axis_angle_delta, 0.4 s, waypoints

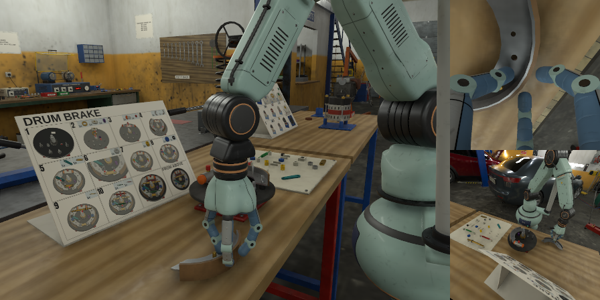R 249 336 27, 0 0 -100, -99 13 0, 30, tips 0 -23 147, 20 12 146, -20 11 146. Base. Camera -9 787 355, 49 -83 -25, -86 -51 -1

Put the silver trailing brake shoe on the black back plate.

position: 0.0 0.0 0.0; gripper: 1.9; thumb: 0.0 0.7 0.0; index: -0.5 -0.3 0.0; middle: 0.5 -0.3 0.0
base: 0.0 0.0 0.0
